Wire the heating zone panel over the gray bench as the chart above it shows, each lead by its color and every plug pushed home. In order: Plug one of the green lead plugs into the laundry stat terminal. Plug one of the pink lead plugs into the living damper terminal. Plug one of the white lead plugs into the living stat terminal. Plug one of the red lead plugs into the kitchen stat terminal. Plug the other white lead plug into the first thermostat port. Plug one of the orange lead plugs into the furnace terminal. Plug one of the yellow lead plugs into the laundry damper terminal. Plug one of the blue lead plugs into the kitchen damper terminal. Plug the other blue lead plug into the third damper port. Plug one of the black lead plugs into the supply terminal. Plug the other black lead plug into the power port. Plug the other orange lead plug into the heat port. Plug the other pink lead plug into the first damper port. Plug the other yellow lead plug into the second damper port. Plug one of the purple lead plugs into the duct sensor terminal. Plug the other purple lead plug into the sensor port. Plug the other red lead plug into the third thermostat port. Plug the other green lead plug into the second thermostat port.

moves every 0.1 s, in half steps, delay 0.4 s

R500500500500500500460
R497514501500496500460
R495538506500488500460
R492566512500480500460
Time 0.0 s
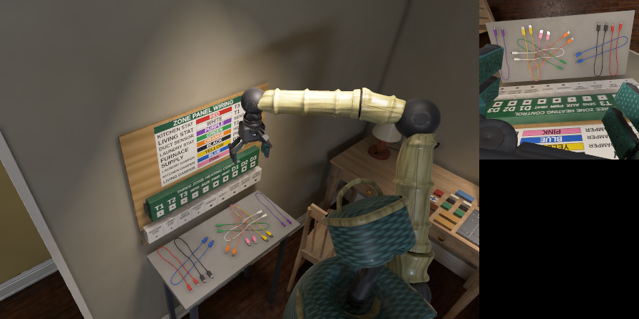C538 R516686493500600500406500466112e629615453

R489592517500474500500e491532547
R485606519502468501500e489540555
R485612519502466501500e485544555
R486612518502466501500e483546554
R486612518502466501500e481548553
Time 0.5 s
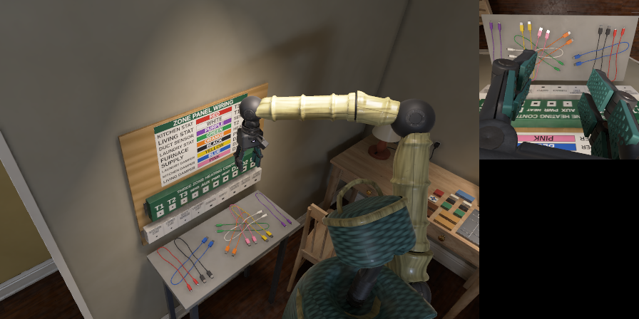C538 R515697494500600500410500456055e628617457

R487612520501466503500e479550554
R487614520501466503500e477554553
R487614520502466501500e475556552
R486612518502466501500e474560550
R486612518501466503500e473562547
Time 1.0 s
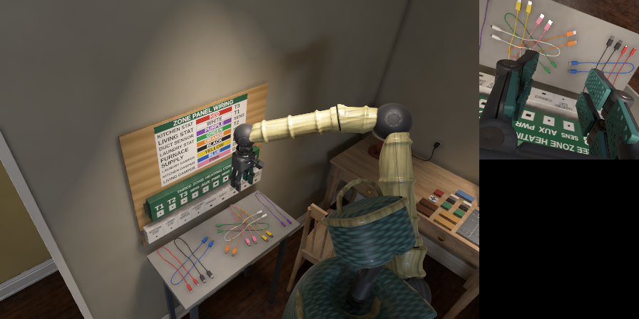C538 R511728500500600501429501429054e623629472

R488614519501466503500e472564546
R488614519502466501500e470568545
R485614519502466501500e471572543
R485614519501466503500e470574541
R487612520501466503500e472574537
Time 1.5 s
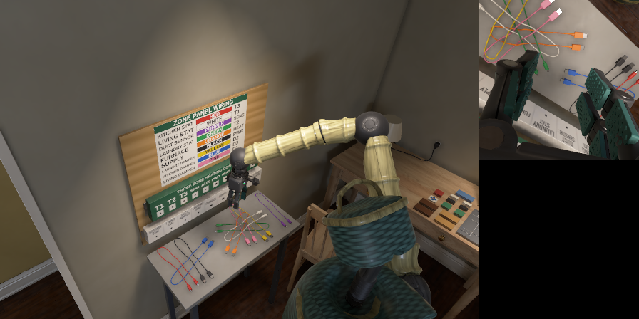C538 R507759505498600501456500410054e615646487

R487614520502466501500e471580534
R485612524502466501500e470584532
R477602531501468503500e469584529
R470590541501470503500e467582524
R470570541502478501500e468574517
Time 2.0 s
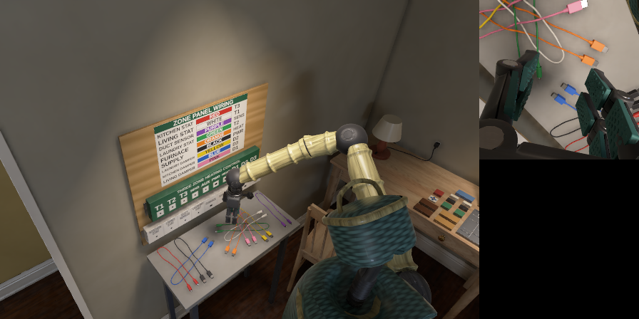C538 R504790510498600500487500401054e607666498

R474548534502488501500e475552509
R483524520502494501500
R494506508
R499498502
hold
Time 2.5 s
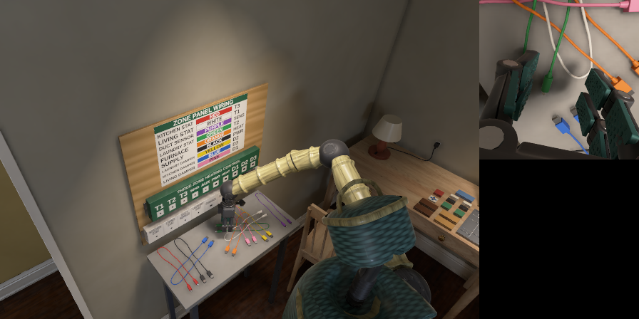C538 R497814519497600499513499401055e598689506

R500500500500500500465
R500502500
R501506498501502498500
R501508498
R501510498501502498500
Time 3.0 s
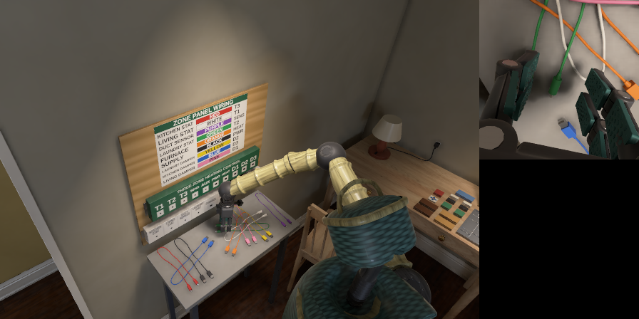C538 R495816521497600499515500401054e596692506

R504510497500500496500
R504510497500500496500
R502510496
R502510496501502498500
R502510496502502496500
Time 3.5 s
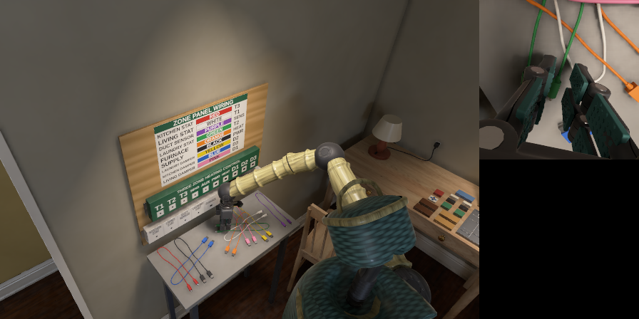C538 R495818521498600500514500401020e595693506

R501510498
R501510498
R501510498
R500510500
R500510500
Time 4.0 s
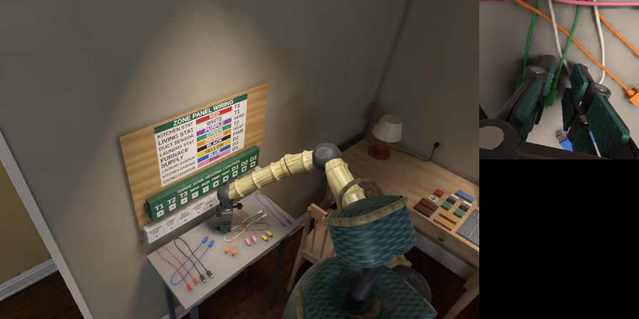C538 R496821520501600500513500401020e592693505

R500512500
R500512500e500516504
R500510500
R500510500
R500510500
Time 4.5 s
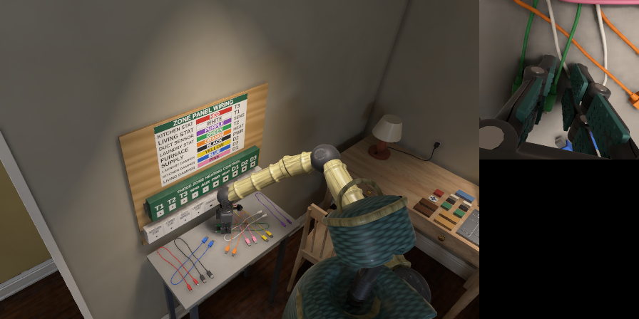C538 R496824520501600500513500401020e591695505

R500498500
hold
hold
hold
hold
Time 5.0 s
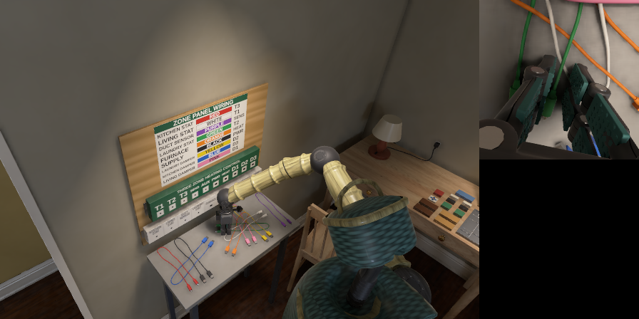C538 R496826520501600500513500401019e591697506

hold
R500500500500500500481
hold
hold
hold
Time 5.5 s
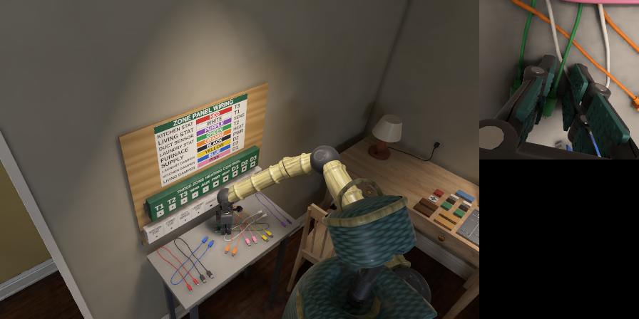C538 R496826520501600500513500401019e591697506

hold
hold
hold
hold
hold
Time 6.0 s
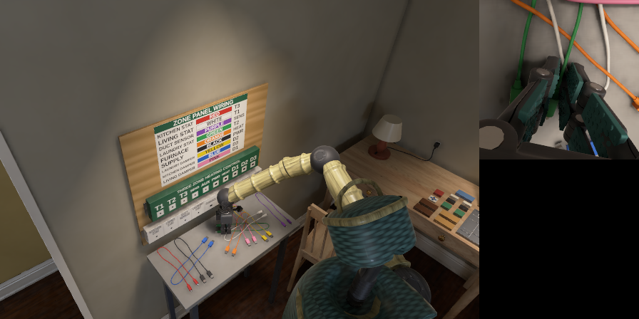C538 R496826520501600500513500401012e591697506

hold
hold
R501476498
R505450494
R523432485500502500500e533450497
R542426479498504499500e554440496
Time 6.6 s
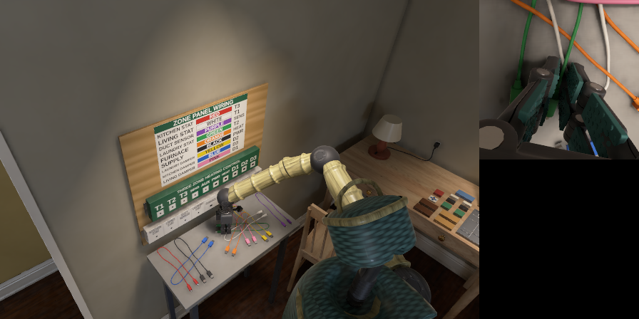C538 R496826520501600500513500401012e591697506

R556414493498508499500e566432494
R559402508498512499500e574432491
R548392511497516501500e570432487
R534388509499518502500e559432481
R523382503500522500500e549432476
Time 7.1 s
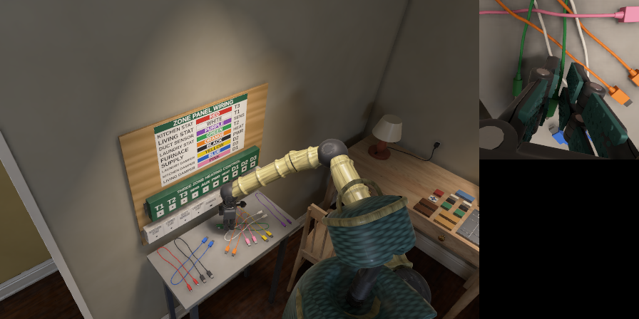C538 R501813517501600501511501401012e598686505

R516380499500524500500e542436472
R511380497497524501500e534438468
R508378497497526501500e531438466
R505380498499526502500e527442465
R502380496500524500500e526444464
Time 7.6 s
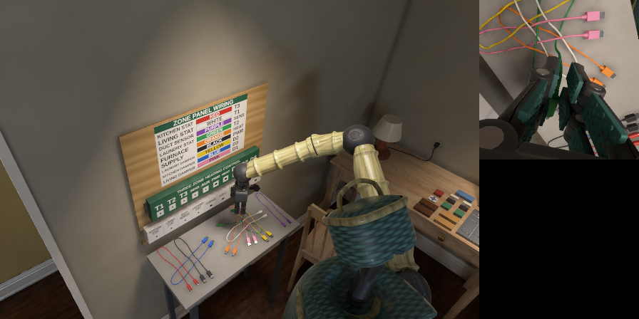C538 R513784519499600501496501400012e616666500

R503380495500524500500e522446462
R503378495500524500500e520446461
R502380496499524502500e516452461
R499380497501522503500e512454459
R497382496502520501500e507456461
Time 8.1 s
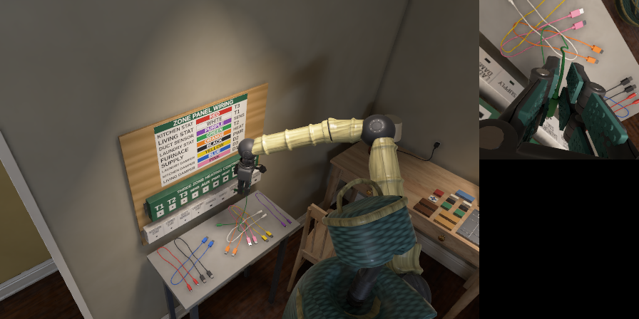C538 R515751518498600501473500404012e625650491

R497380496500520500500e502458461
R497380496500520500500e500460462
R497380496502520501500e498462461
R498382495502520501500e493464461
R497382494500520500500e489466460
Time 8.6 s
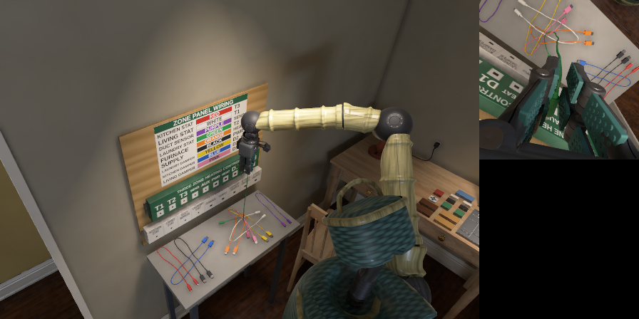C538 R515718518497600502453500412012e630636480

R496380495500520500500e485468460
R497382496502520501500e482470461
R497388496502520501500e478474464
R497396496502518501500e476478467
R497420496500514500500
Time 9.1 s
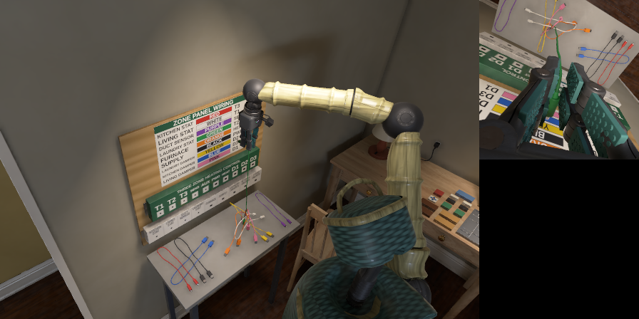C538 R515685516496600503437500423012e629626469

R497448496500510500500
R498476499
hold
hold
R500500500
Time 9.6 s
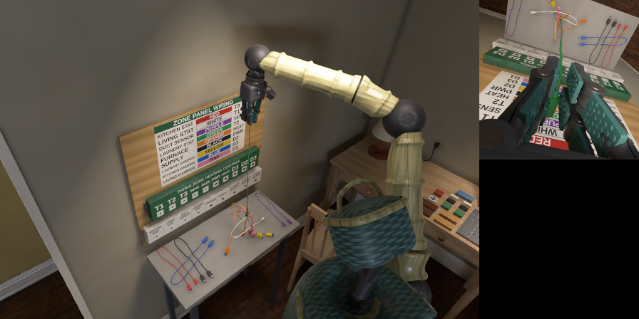C538 R514656516496600505424500435012e623619460

hold
hold
hold
hold
hold
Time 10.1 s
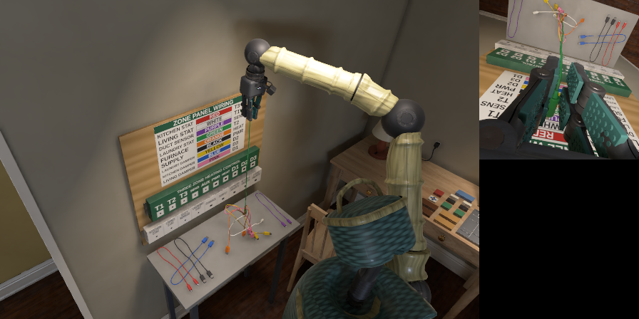C538 R514654516496600505423500436012e622619459

hold
hold
hold
hold
hold
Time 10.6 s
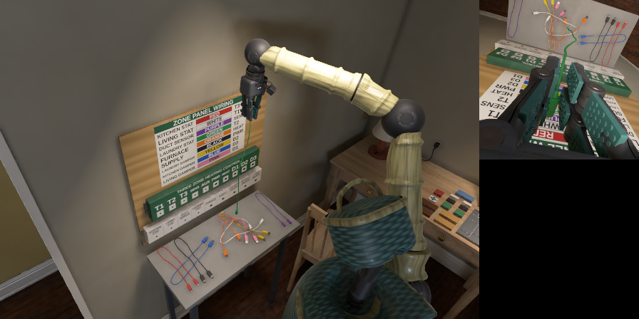C538 R514653516496600505423500436012e622619459

hold
hold
hold
hold
hold
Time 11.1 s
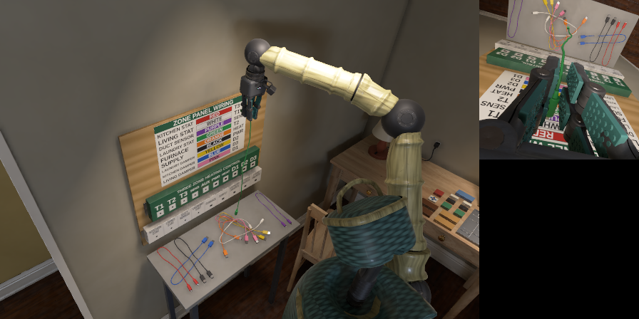C538 R514653516496600505423500436012e622619459

hold
hold
hold
hold
hold
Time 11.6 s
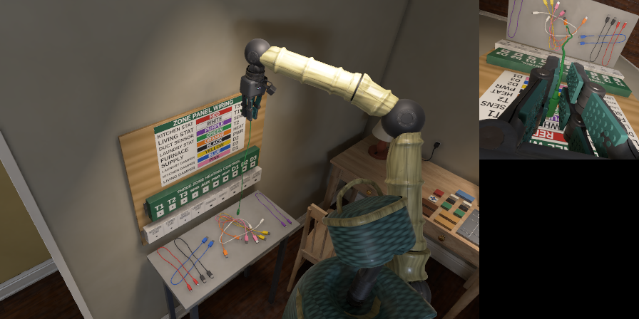C538 R514653516496600505423500436012e622619459

hold
hold
hold
hold
hold
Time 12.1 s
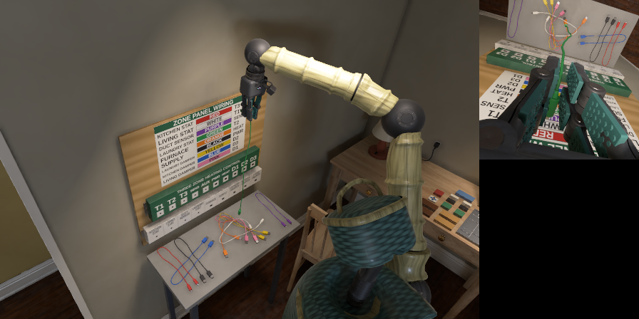C538 R514653516496600505423500436012e622619459

hold
hold
hold
hold
hold
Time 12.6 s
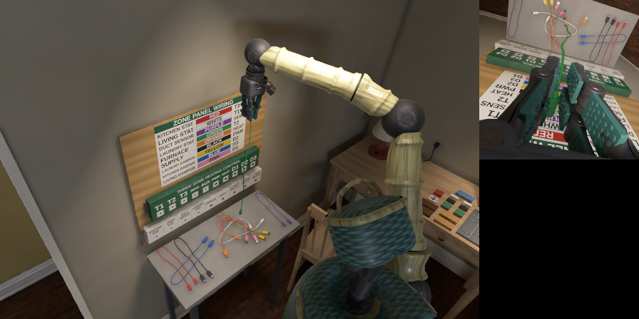C538 R514653516496600505423500436012e622619459

hold
hold
hold
hold
hold
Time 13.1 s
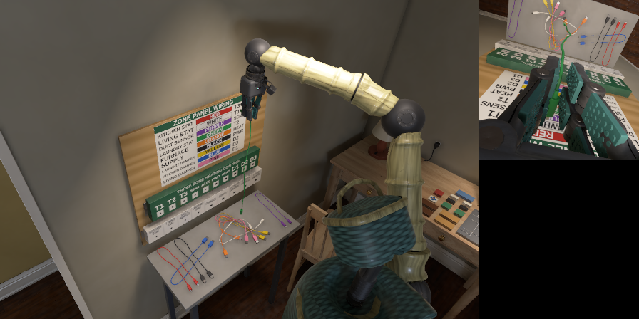C538 R514653516496600505423500436012e622619459

hold
hold
hold
hold
hold
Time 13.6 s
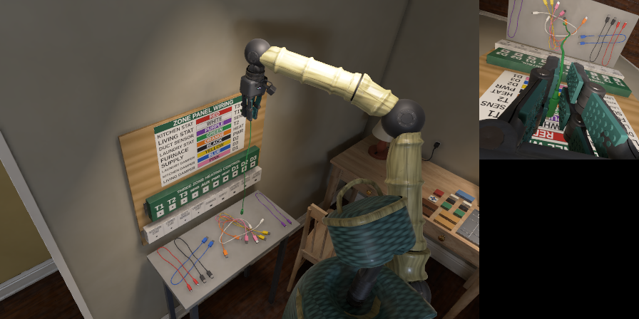C538 R514653516496600505423500436012e622619459

hold
hold
hold
hold
hold
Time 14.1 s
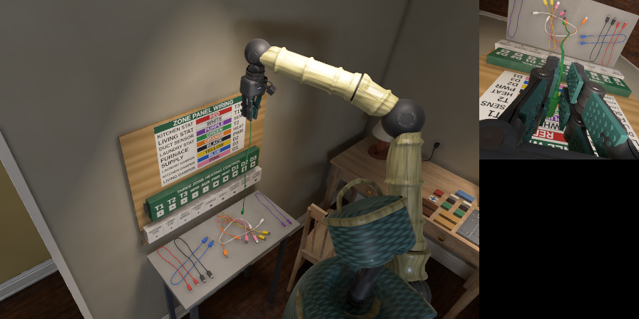C538 R514653516496600505423500436012e622619459

hold
hold
hold
hold
R493508492
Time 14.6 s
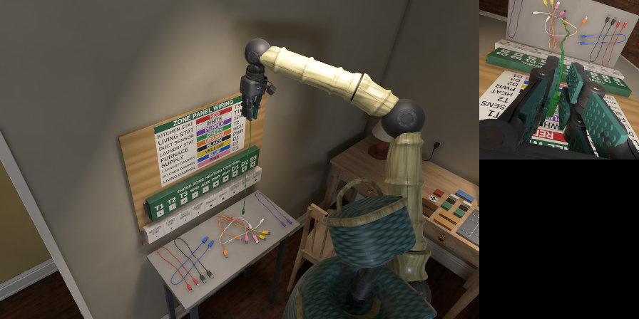C538 R514653516496600505423500436012e622619459

R490518484
R490532479
R494546477
R501558476e524502506
R507566474e529504509
R509576473e530504507
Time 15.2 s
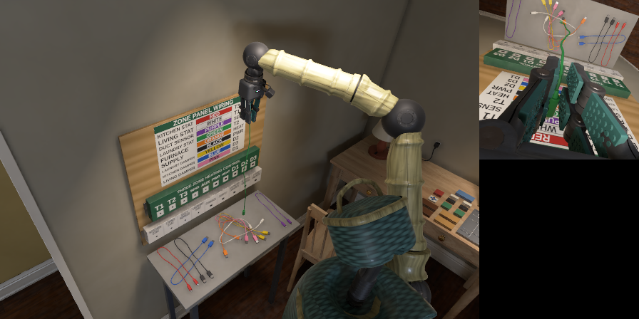C538 R513656513496600505423500436012e622618458

R510580472e527502505
R507580470e522504505
R502578470e515504506
R499578472e505506507
R494570477e498506508
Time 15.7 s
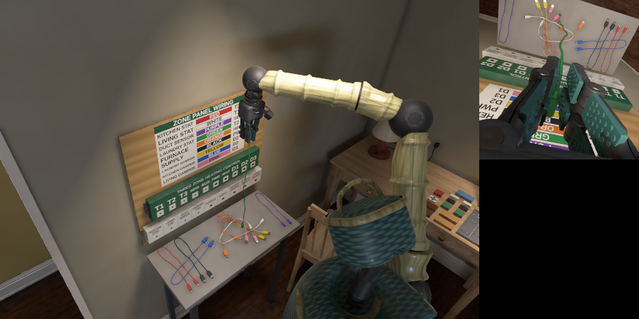C538 R514675507496600505423500436012e628619459

R492552485e496506507
R492536489
R489528486
R482530475
R463534454
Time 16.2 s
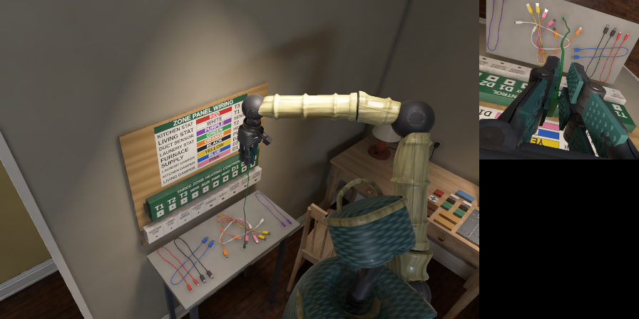C538 R514695499496600505423500436012e630620461

R446542436e451494490
R438554425e442496490
R438564425e436500489
R441572427e432504487
R443576428e430506488
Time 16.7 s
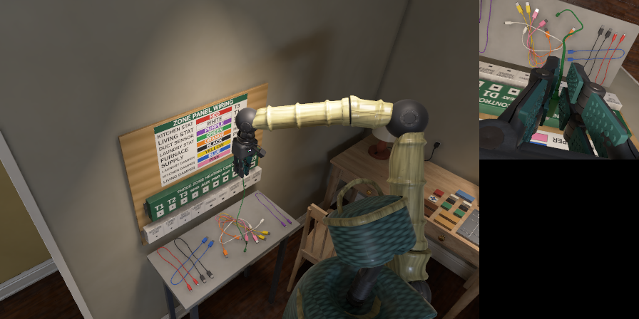C538 R508705492496600505423500436012e625620460

R446582431e427510489
R452586441e428514492
R471600465e441520505
R497608494e457526518
R523606525e480530530
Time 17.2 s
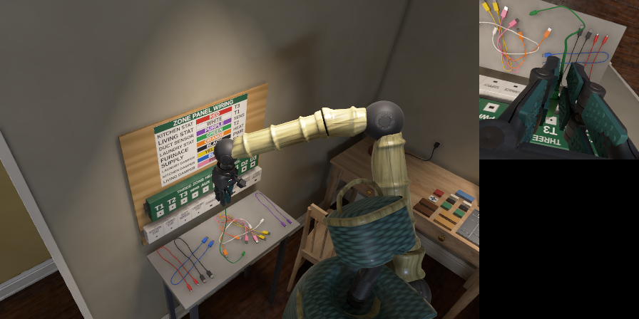C538 R492724472496600505423501436012e606620457

R540600545e496532538
R545596557e498534542
R538596562e491538543
R514592568e479548545
R492590572e465560545
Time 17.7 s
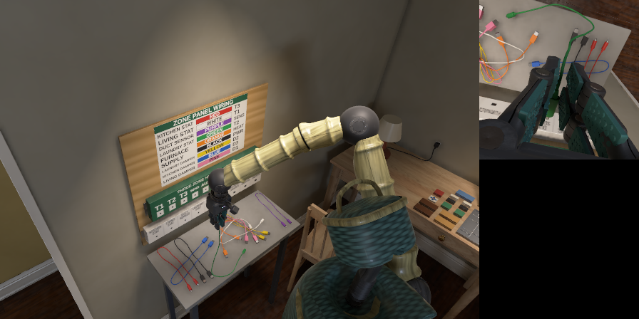C538 R490752469496600505423500436012e592626459

R466584575e453570543
R446574573e446574539
R437570573e442580538
R438568571e447582533
R446560564504500502500e455574526
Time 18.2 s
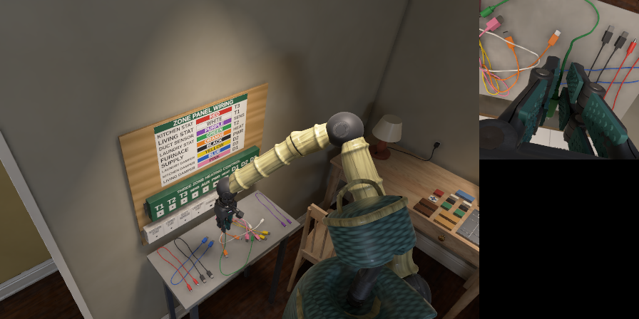C538 R494777487496600504423499436012e588639472

R454544553e463560519
R464526540e475544514
R473512531
R485504517
hold
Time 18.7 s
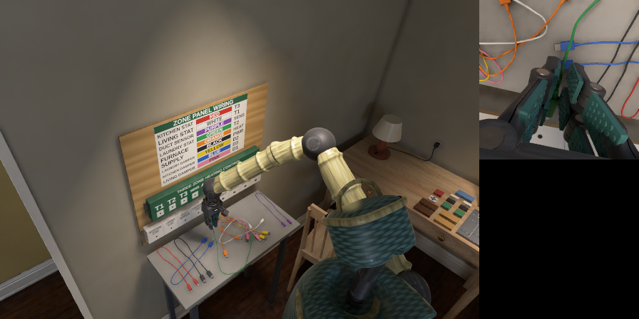C538 R478796505496600504423500436012e574661483

hold
R500498500
hold
hold
R496498503
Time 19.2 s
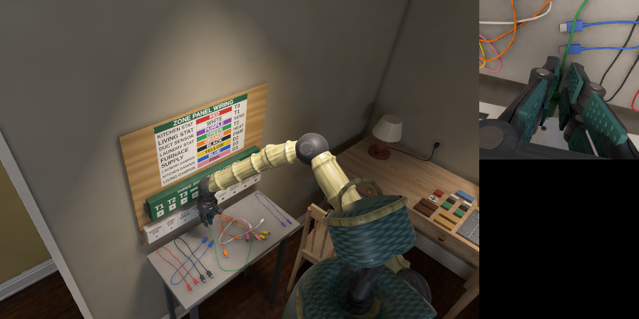C538 R473799510495600505423500436012e570669485

R495496506
R491498509498498499500
R490500511
R490500511
R491498509
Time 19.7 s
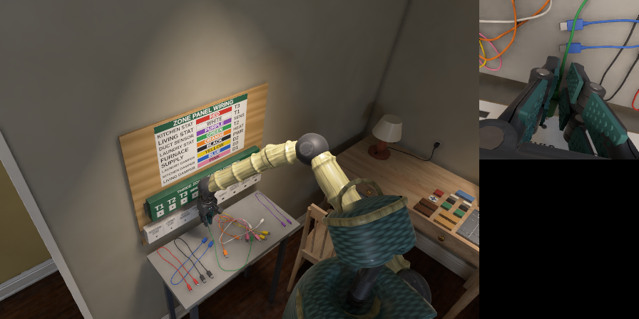C538 R473798511495600505423500436012e570669485

R491498509
R489498512502500501500
hold
hold
hold
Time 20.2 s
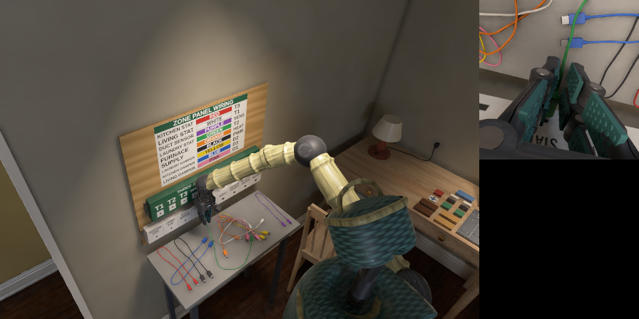C538 R471798513496600504423500436012e569672486

R498498504
R502498496
R505498496
R505494498498498499500
R501494503
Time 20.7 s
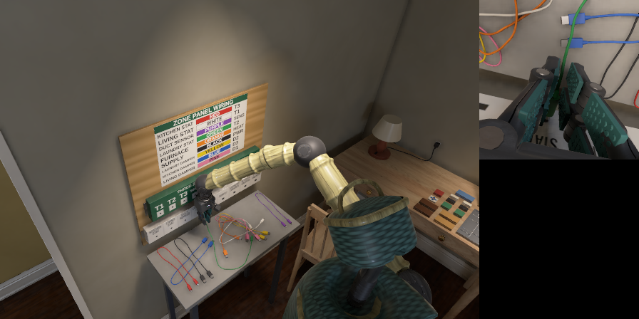C538 R471798513497600503423500436012e568673486

R495500506
R492502507
R492498507
R495498506
hold
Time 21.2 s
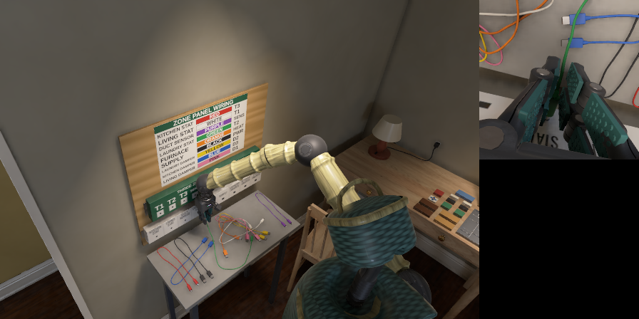C538 R471797513496600504424500435012e569671486

R496500503502500501500
hold
hold
R494500508504500502500
R491500509504500505500
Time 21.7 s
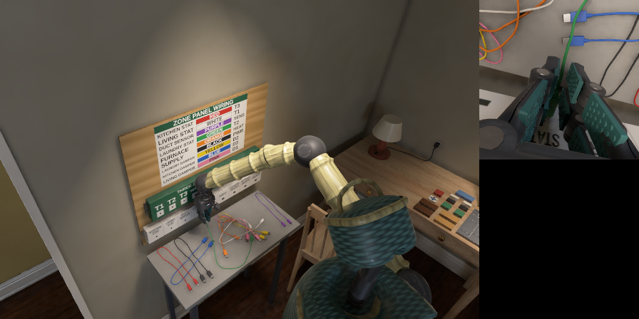C538 R471798514497600503424500435012e568672486

R490500511
hold
hold
R495498506504500502500
hold
